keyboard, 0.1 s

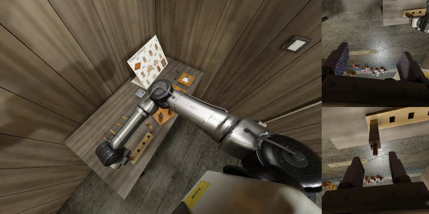R -191 640 18, 11 99 -8, 55 0 84, 50. L -414 186 -162, 0 100 0, 76 0 64, 94. Base. Head -40 63. Camera 1653, 0 89 46, 100 0 0

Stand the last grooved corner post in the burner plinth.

R> f6 x10
